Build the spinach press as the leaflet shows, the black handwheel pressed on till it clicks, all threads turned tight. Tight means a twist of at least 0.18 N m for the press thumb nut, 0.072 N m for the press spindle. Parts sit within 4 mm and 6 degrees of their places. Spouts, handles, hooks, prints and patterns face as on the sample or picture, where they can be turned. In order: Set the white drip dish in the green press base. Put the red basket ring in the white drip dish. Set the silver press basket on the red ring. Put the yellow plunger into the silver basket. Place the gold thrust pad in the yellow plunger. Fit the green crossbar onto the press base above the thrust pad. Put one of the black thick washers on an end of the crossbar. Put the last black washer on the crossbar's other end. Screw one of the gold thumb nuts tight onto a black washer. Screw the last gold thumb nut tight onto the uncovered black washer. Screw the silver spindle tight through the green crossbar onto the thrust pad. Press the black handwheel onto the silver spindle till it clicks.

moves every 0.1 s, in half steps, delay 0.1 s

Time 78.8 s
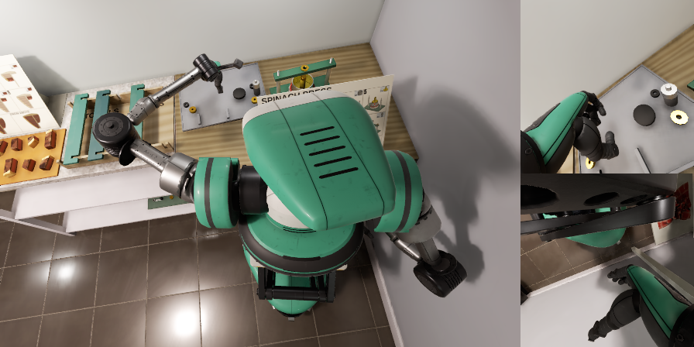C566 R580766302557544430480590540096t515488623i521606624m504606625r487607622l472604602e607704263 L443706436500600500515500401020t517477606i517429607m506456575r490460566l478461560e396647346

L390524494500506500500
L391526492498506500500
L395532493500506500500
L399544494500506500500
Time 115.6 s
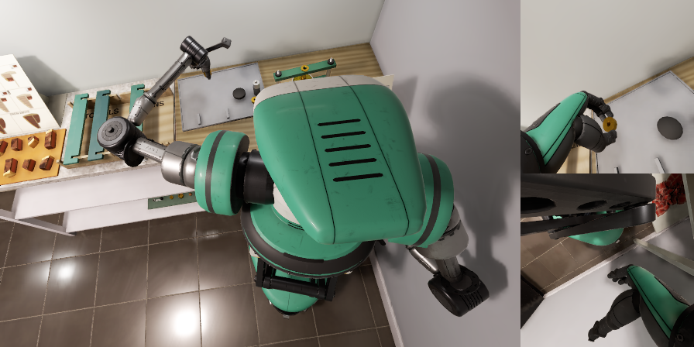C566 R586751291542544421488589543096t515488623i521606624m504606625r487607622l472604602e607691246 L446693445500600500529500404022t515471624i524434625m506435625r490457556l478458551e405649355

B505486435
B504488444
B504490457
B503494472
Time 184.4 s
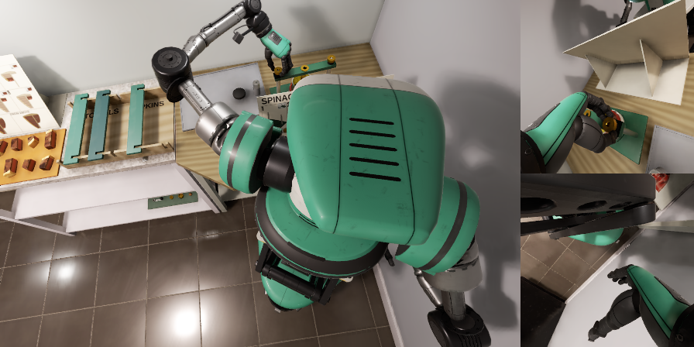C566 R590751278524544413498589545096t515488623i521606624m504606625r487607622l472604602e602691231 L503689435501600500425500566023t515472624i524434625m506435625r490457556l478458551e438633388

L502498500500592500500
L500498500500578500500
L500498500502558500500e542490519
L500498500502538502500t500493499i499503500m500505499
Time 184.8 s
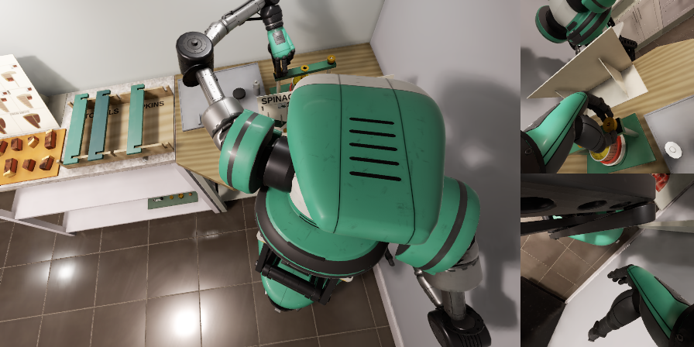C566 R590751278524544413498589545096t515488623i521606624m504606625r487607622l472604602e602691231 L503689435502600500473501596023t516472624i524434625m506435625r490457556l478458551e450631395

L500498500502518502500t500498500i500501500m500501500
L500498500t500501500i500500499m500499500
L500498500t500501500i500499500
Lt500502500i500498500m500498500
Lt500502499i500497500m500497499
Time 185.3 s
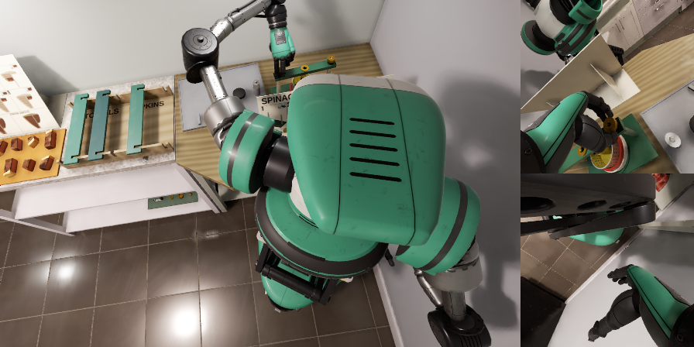C566 R590751278524544413498589545096t515488623i521606624m504606625r487607622l472604602e602691231 L503689435501600500481500598026t516474624i524432625m506433626r490457556l478458551e452630396

Lt500506500i500494500m500492500r500501502l500501501
Lt499506500l500502503
Lr500502506l501502506
Lm500498500r500501504l500501504
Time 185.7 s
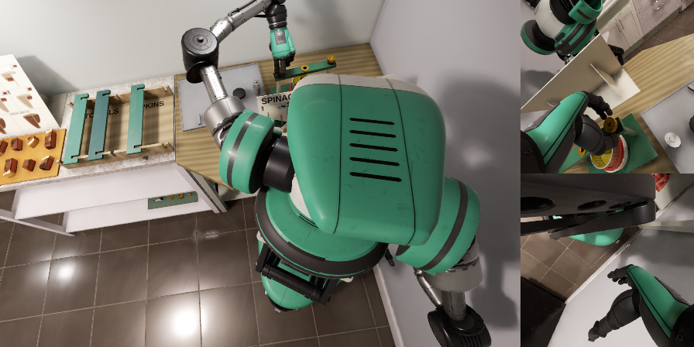C566 R590751278524544413498589545096t515488623i521606624m504606625r487607622l472604602e602691231 L503688435501600500481500598039t515480624i524427625m506426626r490459559l478460554e452630396

L500500500500496500500i500499500
L500500500500484500500r500500502l500500502
L500500498498466500500
L498500498498444500500r500500502
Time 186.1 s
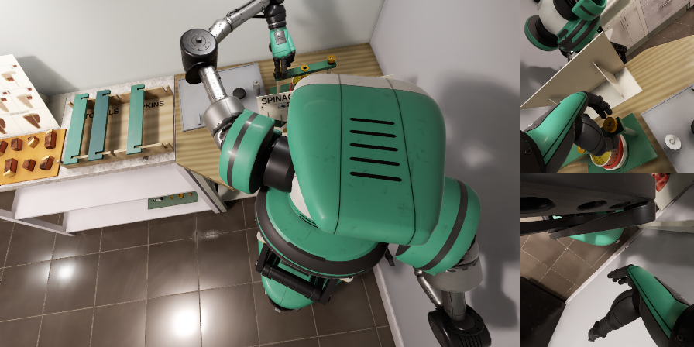C566 R590751278524544413498589545096t515488623i521606624m504606625r487607622l472604602e602691231 L503689435501600500469500595040t515481624i524426625m506425626r490459563l478460558e449630395

L498500500500424500500r500500502l500500501e442508468
L498500500500408500500l500500501
L500500498500400498500r500500502e421512445
L500498498500396498500
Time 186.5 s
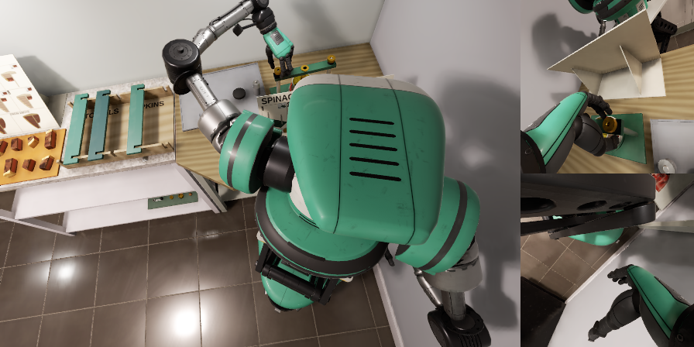C566 R590751278524544413498589545096t515488623i521606624m504606625r487607622l472604602e602691231 L503689435500600500419500559040t515481624i524426625m506425626r490459565l478460559e436633387

L500498498500396500500l501501501
L500498498500398500500
L502498500500402500500
L502498500500408498500
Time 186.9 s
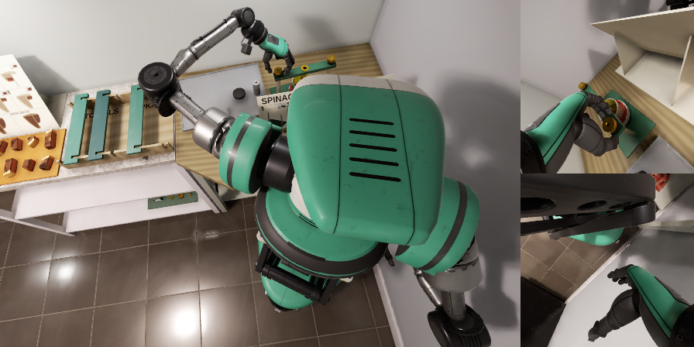C566 R590751278524544413498589545096t515488623i521606624m504606625r487607622l472604602e602691231 L503689435500600500401500489040t515481624i524426625m506425626r491459566l479461560e422639374

L502500500500412498500
L500500498500416500500
L500500498500418500500
L500500500500418500500
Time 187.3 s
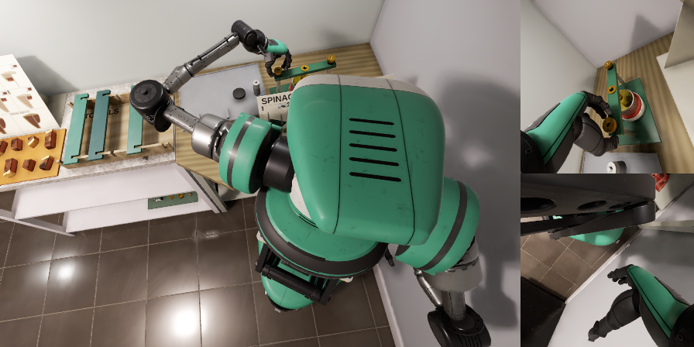C566 R590751278524544413498589545096t515488623i521606624m504606625r487607622l472604602e602691231 L503689434501600500425501434040t515481624i524426625m506425626r491459566l479461560e418643367

L500498502500418500500
L500498502500416500500
L500500502500410500500
Re498500500 L500500502500406500500e539458552
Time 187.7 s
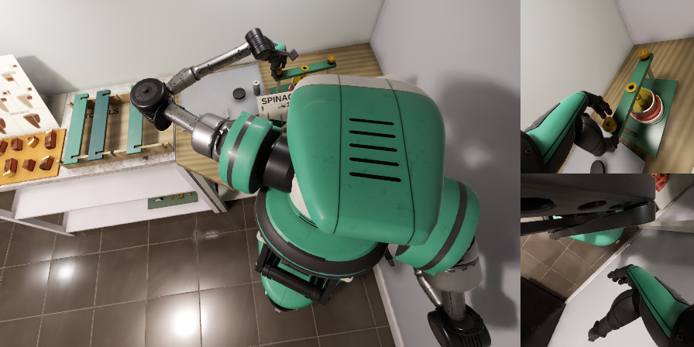C566 R590751278524544413498589545096t515488623i521606624m504606625r487607622l472604602e602691231 L503688434501600500476500403040t515481624i524426625m506425626r491459566l479461560e420641371

L502500500500402500500
L498496502500398502500
L500500500498394500500
L500500500498394500500e591454565
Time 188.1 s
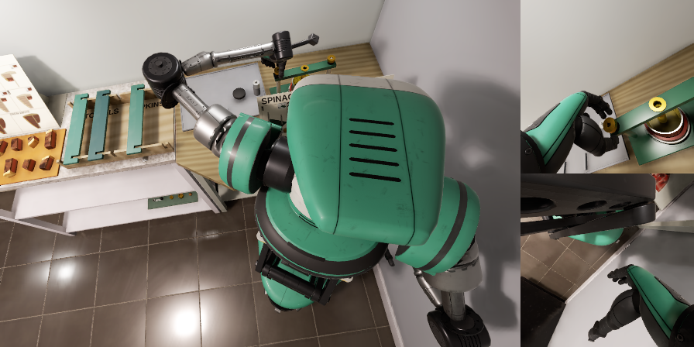C566 R590751278524544413498589545096t515488623i521606624m504606625r487607622l472604602e602691231 L503688434502600501546500411040t515481624i524426625m506425626r491459566l479461560e433631384

L500500500498394500500t500497500i499503500m500503499
L498500500496394503500t500496500i499501500l500500499
L500502500496398501500t500500501i500500501m500501500l500499500e580484539
L500500500496410501500t500499500i500500501l500499500e565476525
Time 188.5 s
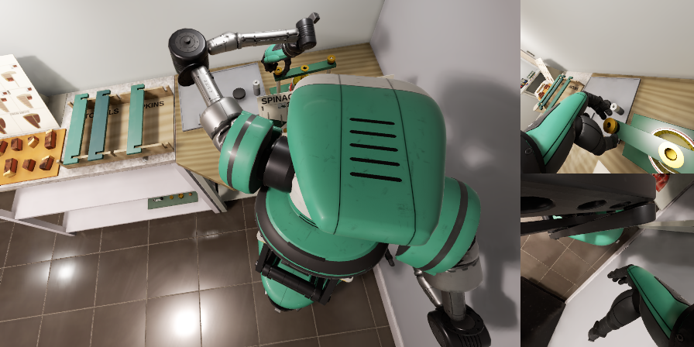C566 R590751278524544413498589545096t515488623i521606624m504606625r487607622l472604602e602691231 L503689435501600501595499467036t515478624i523427625m506428625r491460566l479461559e450626394

L500498500498424500500t500495499i500503500m500502500r500500499l500500499
L500496500498444500500t500497500m500503500r499500500l500501500e534482508
L500500500498466500500t500496500i500507499m500505500
L500498500500484500500i500505500m500504500l500500501
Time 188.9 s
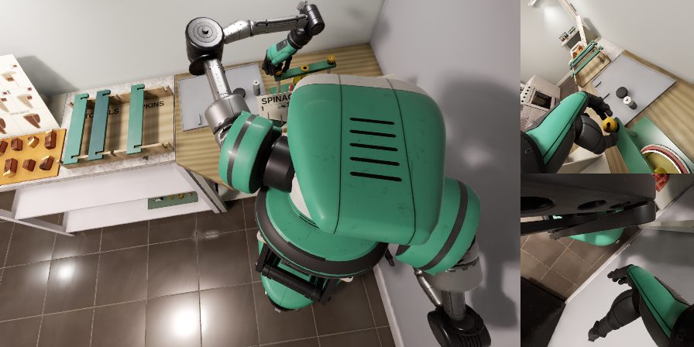C566 R590751278524544413498589545096t515488623i521606624m504606625r487607622l472604602e602691231 L503689435501600500600499510030t515475624i524430625m506430625r490460566l479461559e457622396

Lt500499500i500501500m500501500
Lt500495499i500501500m500502499r500500499l500500499
Lt500491498i500503499m500503499r500500497l501500497
L498500500500504500500t501489498m500504499
L498500500500518500500t501489498i499504499m500504499r500500497l501499497e493492495
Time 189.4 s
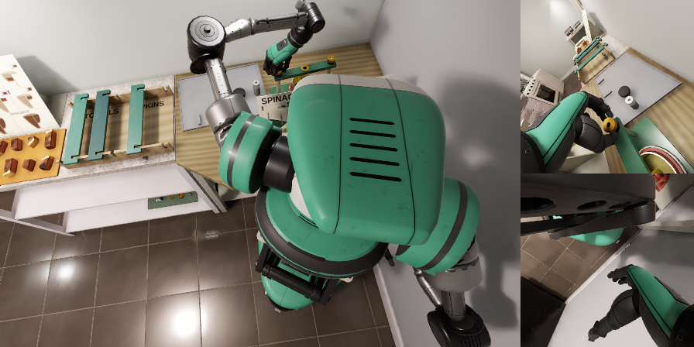C566 R590751278524544413498589545096t515488623i521606624m504606625r487607622l472604602e602691231 L503689435501600500599499512024t515473624i524434625m506433624r490460564l479461558e457623397

L498500498500534500500m500504499r500500497l501499497
L498500498500556500500i499504499
L498500500502576500500t500490497r500500497l500500498
L498500500502592500500r500499497l500500498e445500473
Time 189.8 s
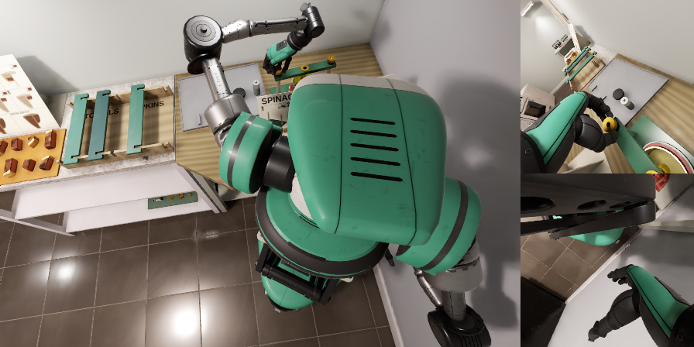C566 R590751278524544413498589545096t515488623i521606624m504606625r487607622l472604602e602691231 L503689435501600500598499481023t516472624i523434625m506434624r490460561l479460555e452622394

L498500500502600502500l500500498
L498500498502604502500
L500500498500606500500r500499498l500499498
L498500500500606500500e407570441
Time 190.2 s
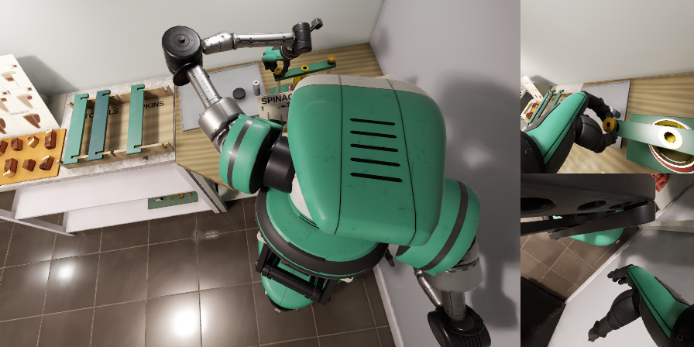C566 R590751278524544413498589545096t515488623i521606624m504606625r487607622l472604602e602691231 L503689434501600500568499427023t516472624i523435625m506434624r490459558l479460553e441624388

L498500500502606500500
L498500500502602500500t500490498r500499499l500499499
L500500500502598500500
L498500500502594500500
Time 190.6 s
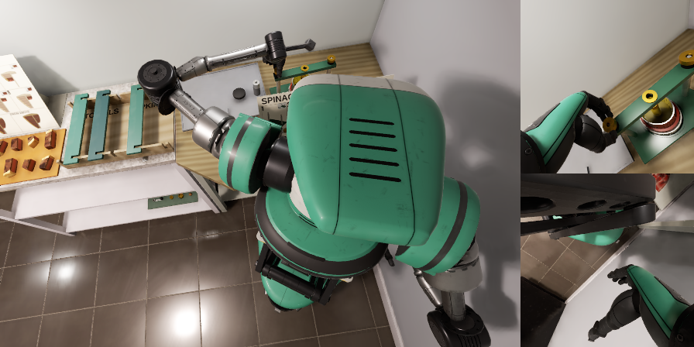C566 R590751277524544413498589545096t515488623i521606624m504606625r487607622l472604602e602691231 L503689434500600499491500400023t516472624i523434625m506434625r490458557l478459551e421639373

L498500502500590500500
L500500502500584500500
L500500502500582498500
L500500502500582498500
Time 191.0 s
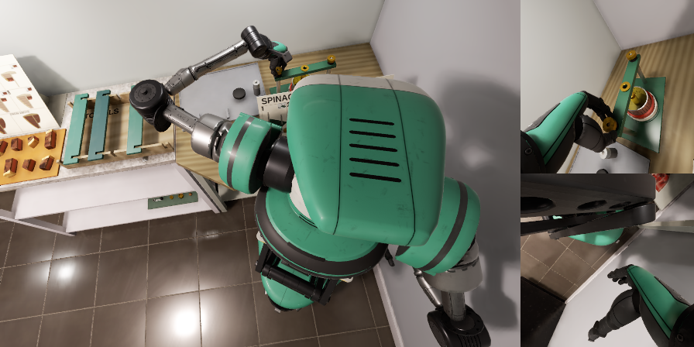C566 R590751278524544413498589545096t515488623i521606624m504606625r487607622l472604602e602691231 L503689434500600500434500425023t515472624i523434625m506434625r490458556l478458551e418643367

L500500502500582498500
L500500502502584498500
L500500500502588498500
Re502500500 L500500500500592500500e539464550
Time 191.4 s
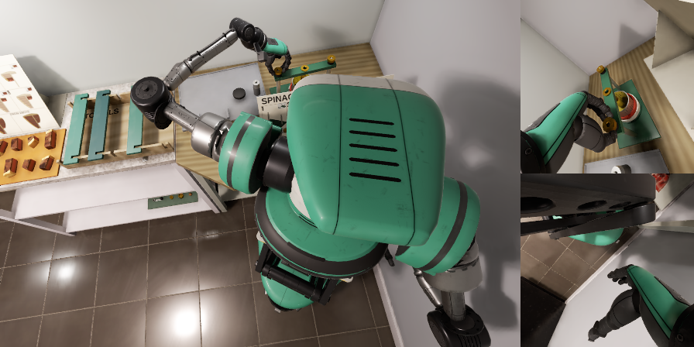C566 R590751278524544413498589545096t515488623i521606624m504606625r487607622l472604602e602691231 L503689435501600500403501475023t516472624i523434625m506434625r490458556l478458551e421640372

L502500502500598500500
L500500502500602500500
L502500502500606500500
L502500500502606500500e582472563
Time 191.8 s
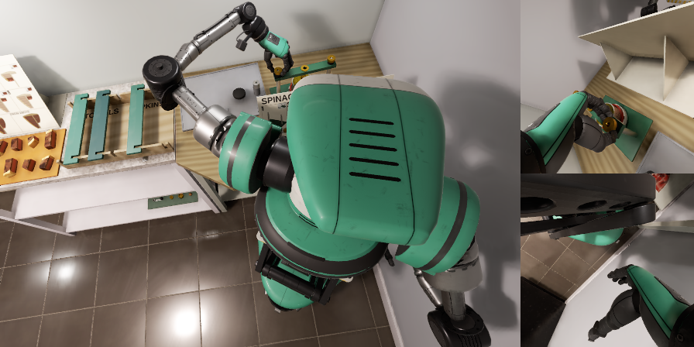C566 R590751278524544413498589545096t515488623i521606624m504606625r487607622l472604602e602691231 L502689435501600500410501544023t516472624i523434625m506434625r490458556l478458551e434633385

L502500500500604500500
L502500500500592500500t499491497i500504499m500505498r500499499
L502500500500576502500
L502500500500556502500
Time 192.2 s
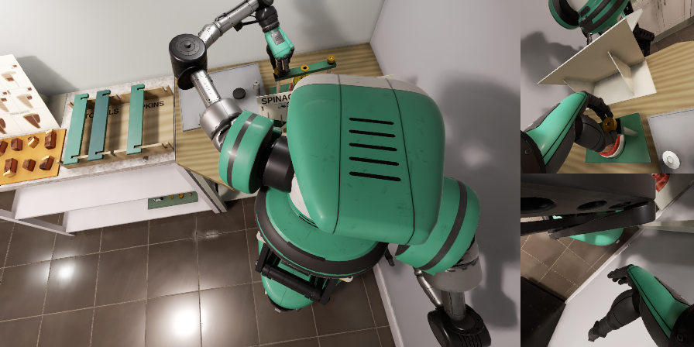C566 R590751278524544413498589545096t515488623i521606624m504606625r487607622l472604602e602691231 L502689435502600500459501591023t516472624i524434625m507434625r490457556l478458551e448630394

L502498500500536502500t499494499i500502500m500503499e528494511
L502498500500518502500t500498500i500501500m500501500
Lt500501500i500499500m500499500
Lt500501500i500498500m500498500
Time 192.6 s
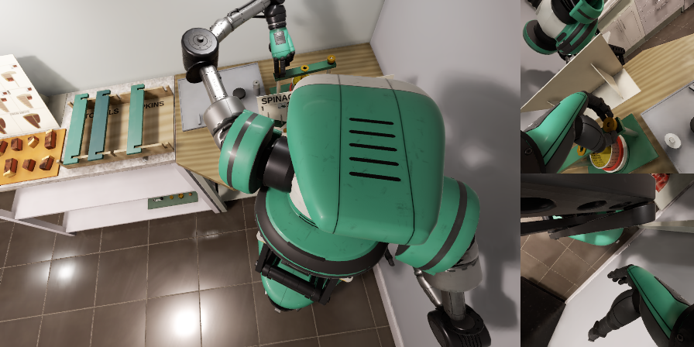C566 R590751278524544413498589545096t515488623i521606624m504606625r487607622l472604602e602691231 L503689435501600500481501598024t516473624i524434625m507433625r490457556l478458551e452630396

L500498498t500502500i500498500m500498500
Lt500502500i500497500m500497500
Lt499507500i500494500m500494500r500502502l500501501
Lr500503504l501502505
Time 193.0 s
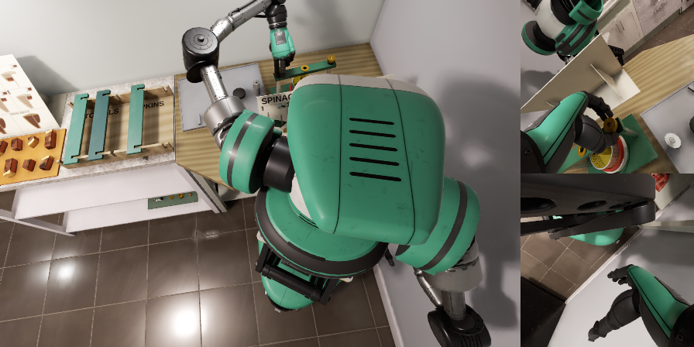C566 R590751278524544413498589545096t515488623i521606624m504606625r487607622l472604602e602691231 L503689435501600500481500598030t516475624i524431625m507431625r490457556l478458551e452630396

Li500496500r500502507l500501504
Lm500498500l501502504
L500500500500496500500r500500503l500501504
L500500500500484500500r500500502l501501504
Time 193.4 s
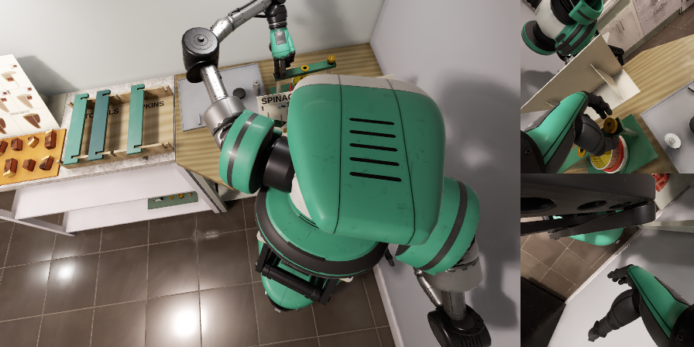C566 R590751278524544413498589545096t515488623i521606624m504606625r487607622l472604602e602691231 L503689435501600500480500598040t515481624i524426625m507426625r490459562l478461555e452630396

L500502500500468500500r500500502
L498502500500446500500e460502479
L498500500500428500500r500500502l500500501
L498498498500410500500
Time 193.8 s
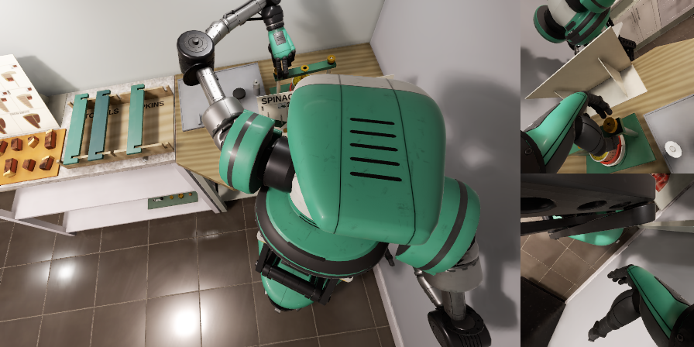C566 R590751278524544413498589545096t515488623i521606624m504606625r487607622l472604602e602691231 L503689435500600500453500588041t515481624i524426625m507425625r490459564l479461559e444630392

L498500498500400500500e419514445
L500498498500396498500
L500498498500396498500
L500500500500398500500
